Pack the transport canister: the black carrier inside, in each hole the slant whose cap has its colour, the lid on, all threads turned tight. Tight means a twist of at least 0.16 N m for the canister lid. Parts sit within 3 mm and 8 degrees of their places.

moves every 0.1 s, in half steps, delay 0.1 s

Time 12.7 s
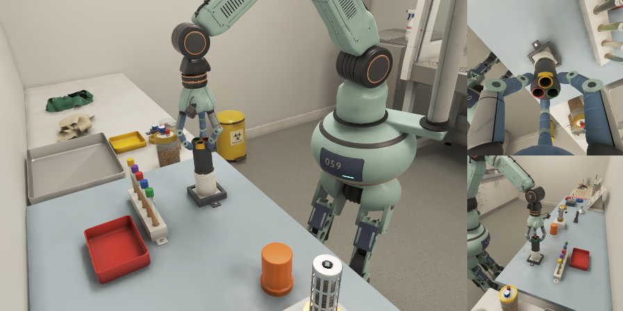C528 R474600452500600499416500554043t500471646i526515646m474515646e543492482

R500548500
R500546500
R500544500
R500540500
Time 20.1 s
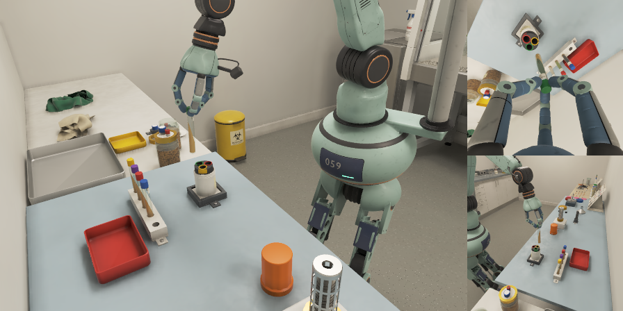C528 R470574451470594486434469432014t500485646i513507645m487507645e562480491

R506528517504500495500
R506542517503500493500
R504552514
R503556508
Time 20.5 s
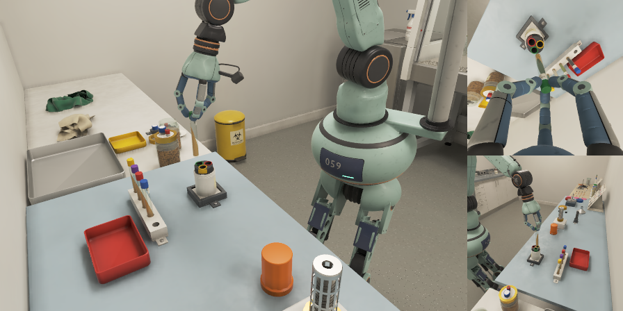C528 R471581454473595488433472431014t500485646i513507645m487507645e559481490

R501556502
R501556497
R500556500
R500552500
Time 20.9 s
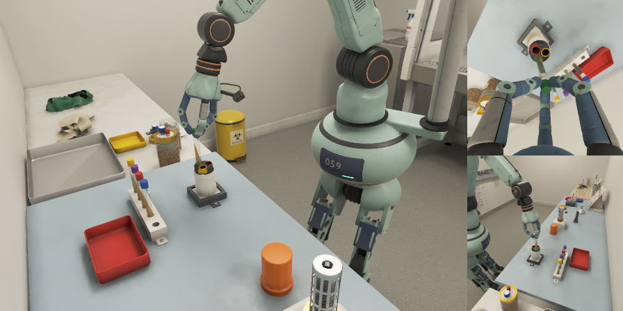C528 R472592454473596488433472432014t500485646i513507645m487507645e555483489

R500546500
R500534500
R500524500
R500512500
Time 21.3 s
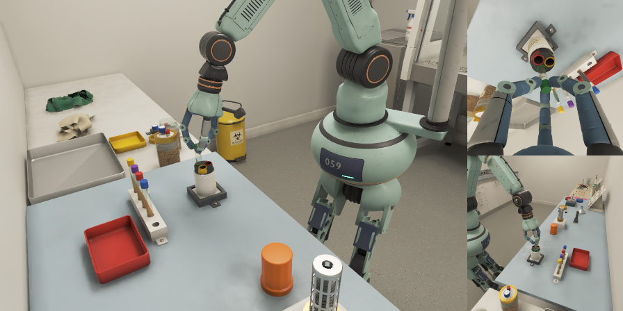C528 R471602454473595488433472431014t500485646i513507645m487507645e550487486

hold
hold
hold
Rt500504498i495498498m505498498
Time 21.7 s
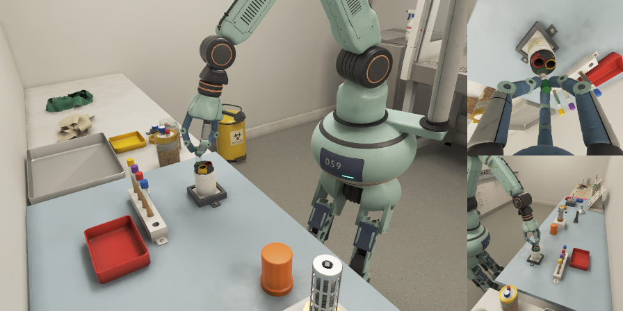C528 R471604454473595488433472431014t500485646i513507645m487507645e550487486

Rt500499500i499500500m501500500
Rt500498500i502501500m498501500
Rt500496500i504502500m496502500
Rt500493500i506503500m494503500
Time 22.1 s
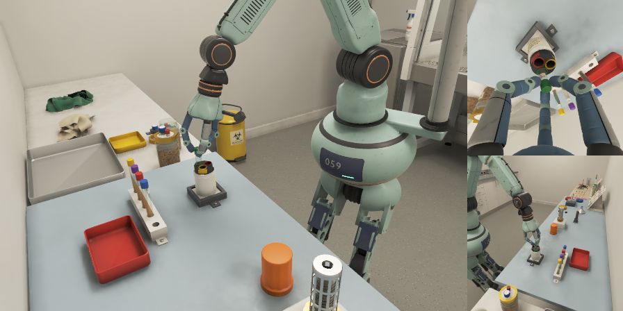C528 R471604454473595488433472432018t500483646i515508646m485508646e550487486

Ri506503500m494503500
Rm496503501
Rt500498501i502502501
hold
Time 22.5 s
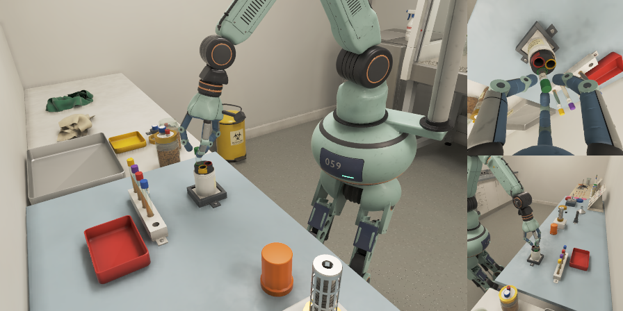C528 R471603454473595488433472432031t500477646i520511646m480512646e550487486

hold
R500488500
R500470500
R493458500500502500500
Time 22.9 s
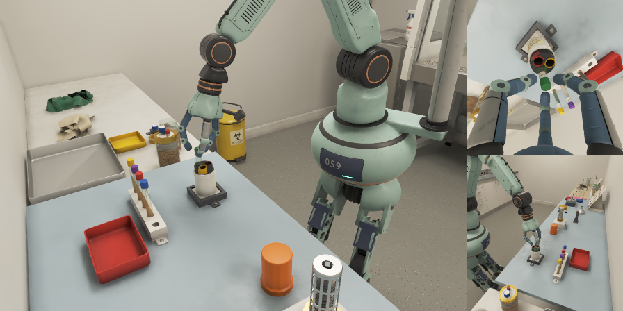C528 R471602454473595488433472432032t500476647i521512647m480512646e550486486

R477454498500506500500
R455468496500514500500
R428486491500522500500
R410500488498526501500
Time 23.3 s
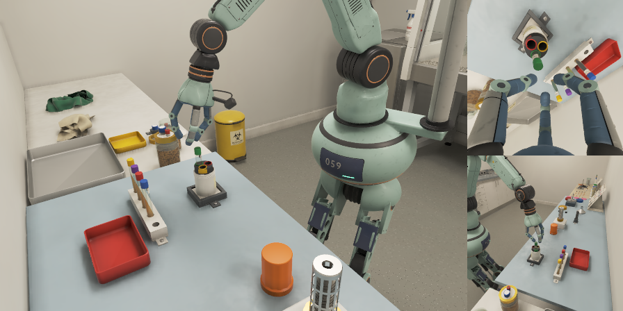C528 R464594454472595490428472437032t500476647i521512647m480512646e551486487

R400506488497532502500
R395506488498534504500
R395506491499534506500
R406512490499530506500
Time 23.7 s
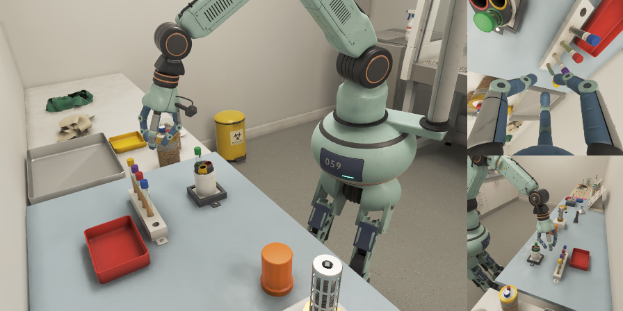C528 R442595451469595495415470456032t500476647i521512647m480512646e537496483

R426520492498524504500
R449532494498518504500
R475542497498510504500
R491546496
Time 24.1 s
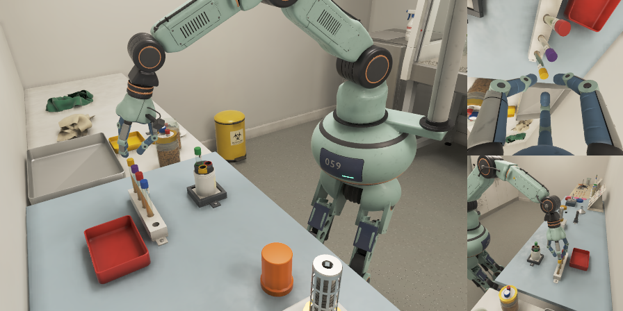C528 R428600450467594499410468471032t500476647i521512647m480512646e526509480

R499542498
R500528500
hold
hold
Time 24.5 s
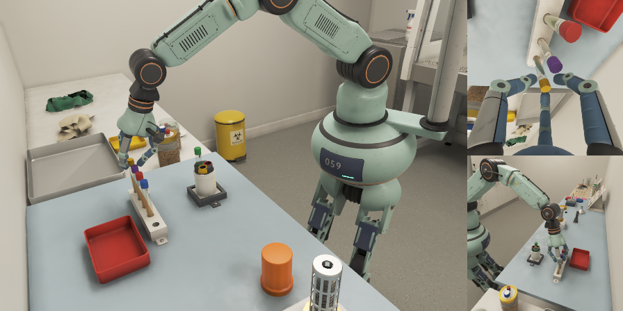C528 R427608450466594499410467472032t500476647i521512647m480512646e523513478

hold
Rt500512500i490494500m510494500
Rt500504499i496497499m503498499
Rt500504500i496497500m503498500
Rt500505500i495497500m505497500
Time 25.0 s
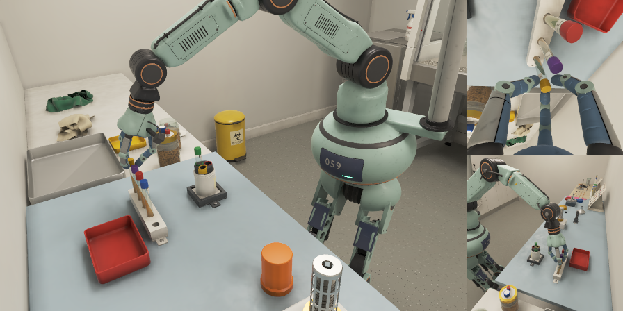C528 R427607450466594499410467472019t500483647i515509647m485509646e523512478

Rt500504500i496498500m503498500
Rt500505500i495497500m504497500
Rt500502498i496498497m503498498
Rt500506497i492495495m507496496
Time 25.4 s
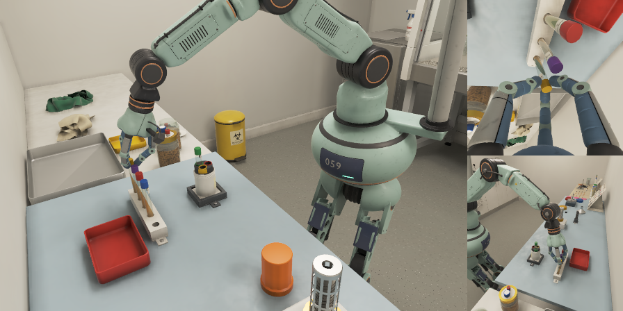C528 R427607450466594499410467472016t500485647i514508648m486508647e523512478

R500502500t500509495i488493493m512493493
Rm511494494
R500490500
R500470500
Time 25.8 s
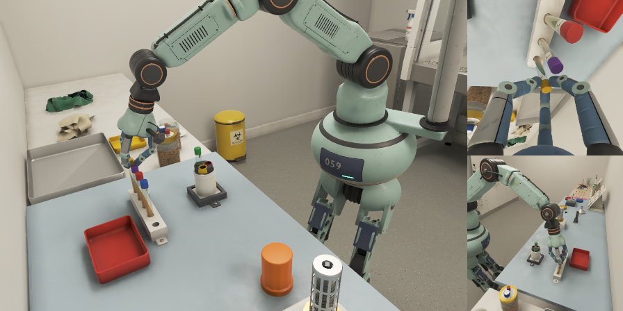C528 R428608450466594499410467472014t500486646i513507647m487508646e523512479

R503446501
R509426499500496500500
R528416499502486499500
R552420500501472497500
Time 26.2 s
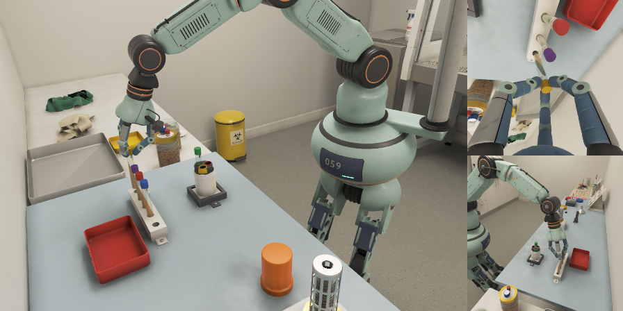C528 R429595450466594498411467469014t500486646i513507646m487507646e528505480

R572430502501460497500
R582436503501454497500
R588440501501452497500
R590444500499450498500
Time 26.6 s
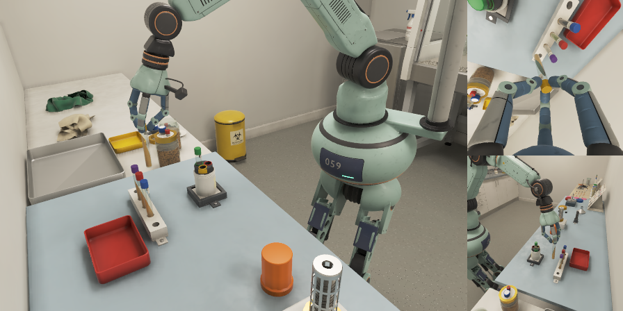C528 R442581450469594491421468448014t500486646i513507646m487507646e539494484

R593452501497452499500
R591460502498458501500
R575472500500468500500
R557484500500480500500
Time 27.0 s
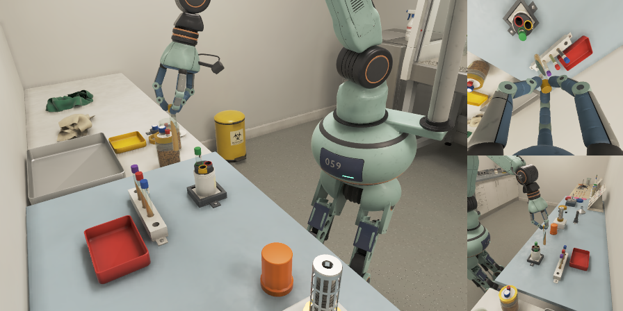C528 R464570450473594479445467423014t500486646i513507646m487507646e559481491

R532494499499490498500
R513498499
hold
hold
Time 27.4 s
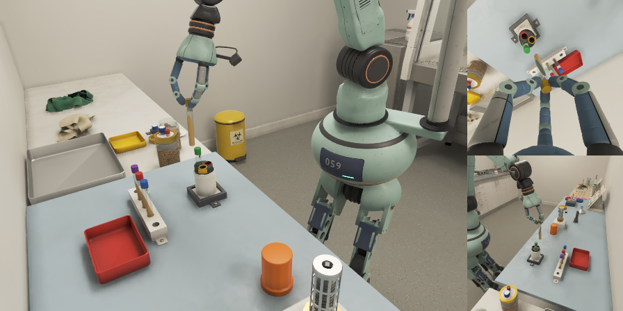C528 R470568449475594477451467419014t500486646i513507646m487507646e563480493

hold
R513508501502496496500
R524520501504494495500
R521536499502496496500
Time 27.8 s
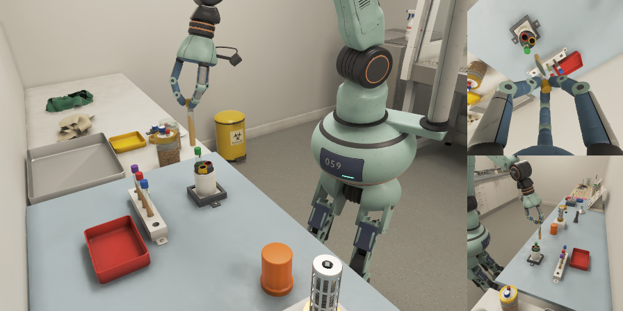C528 R471569449476594477451468419014t500486646i513507646m487507646e563480492

R509548499
R502554499
R500558500
R501558502
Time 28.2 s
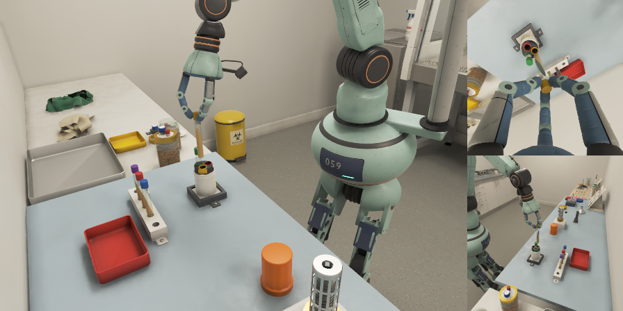C528 R474580449479595478452470417014t500486646i513507646m487507646e559481491

R501560502
R500560500
R500558500
R500552500
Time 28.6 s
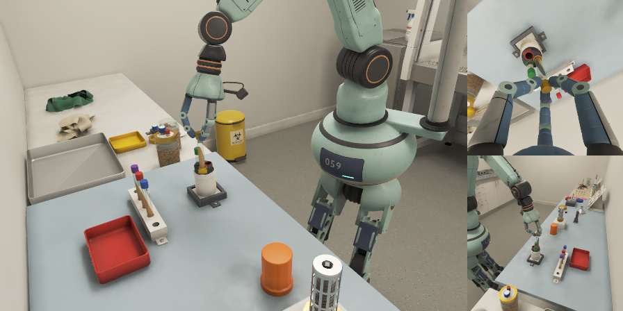C528 R474592449479595478452470417014t500486646i513507646m487507646e555484489

R500548500
R500536500
R500524500
R500512500
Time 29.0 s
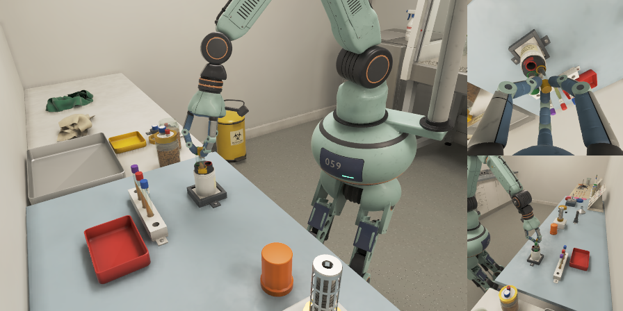C528 R474603449478595478452470417014t500486646i513507646m487507646e550487487

hold
R500500500
Ri489493494m511496495
Rt500506497i492494495m508497496
Rt500502499i497498499m503499499
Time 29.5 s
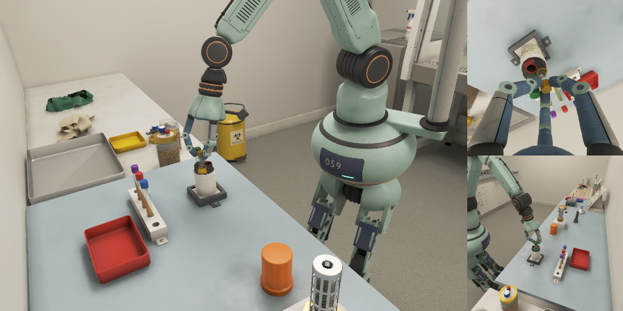C528 R474604449478595478452470417014t500486646i513507646m487508646e549487487

Rt500499500i501501500m499500500
Rt500497500i502502500m497501500
Rt500495500i504503500m495502500
Rt500491500i507504500m492504500
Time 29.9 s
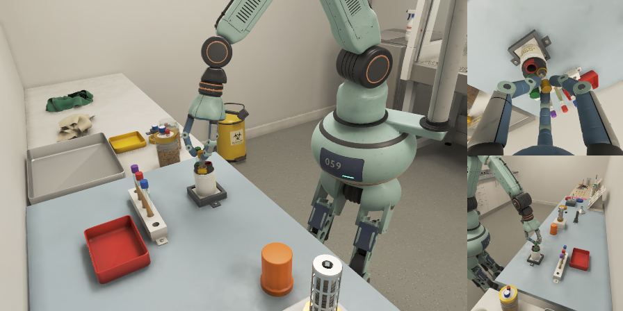C528 R474604449478595478452470417019t500483646i515509647m485509646e549487487

Rt500493500m494503500
Rt500496500i504502500m497502500
Ri501501500
hold
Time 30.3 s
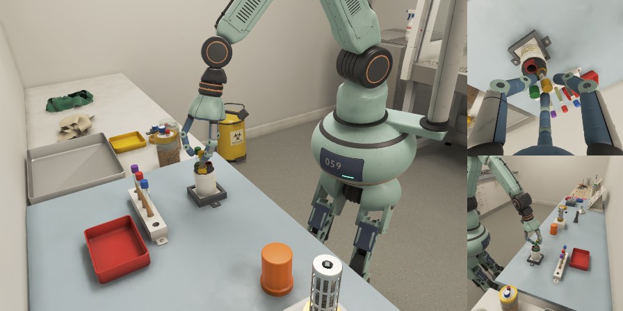C528 R474604449478595478452470417032t500476646i521512647m479512646e549487487

R500496500
R500482500
R499468498
R492458495500506500500
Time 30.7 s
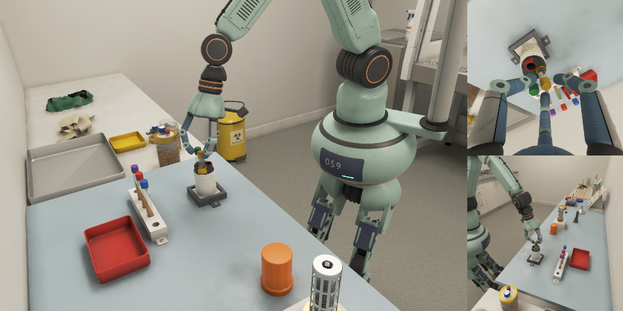C528 R474601449478595478452470417032t500476646i521512647m479512646e550486487

R482458490499512498500
R469474484498522497500
R456490476498534497500
R442500468495544496500
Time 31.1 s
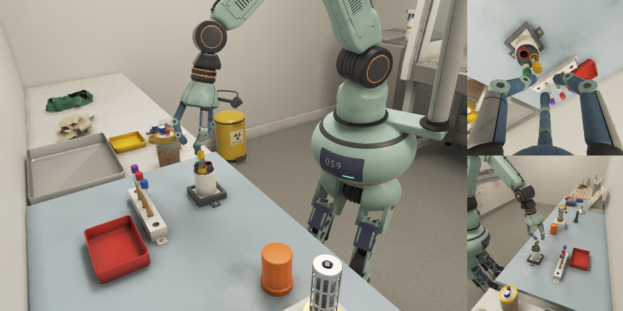C528 R468594446477595480439470427032t500476646i521512647m479512646e550487486

R433506464493554497500
R429508462492558498500
R432508463492556498500
R434508463492554498500
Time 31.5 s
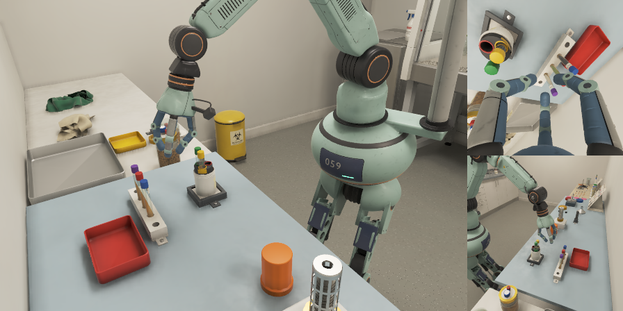C528 R455595439473595485417469454032t500476646i521512647m479512646e542493481

R438510466491552501500
R450520473492544503500
R465530482494534502500
R482540490496520500500
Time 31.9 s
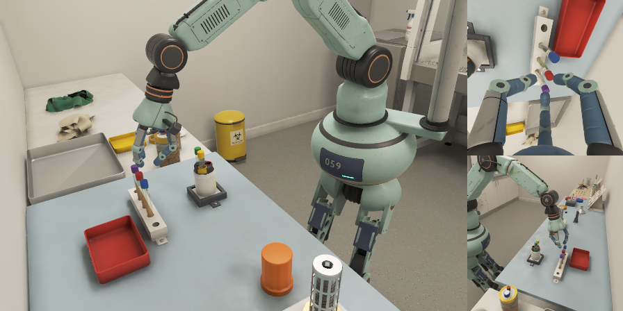C528 R442599433469595490406468488032t500476646i521512647m479512646e534502476

R493542497
R499540498
R500530500
R500518500
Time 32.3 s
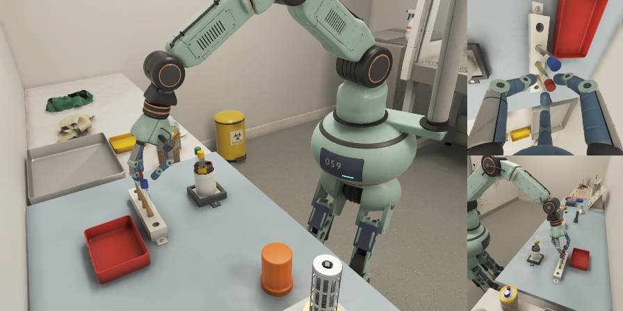C528 R441607432468594491406468494032t500476646i521512647m479512646e530508473

hold
hold
hold
Rt500506501i496497501m504498501
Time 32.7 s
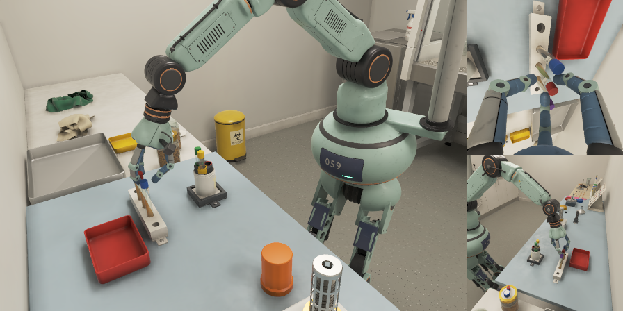C528 R441609432468594491406468494032t500476646i521512647m479512646e529509473

hold
Rt500507500m504498501
Rt500505499i494497499m505497500
Ri494497499m505497500
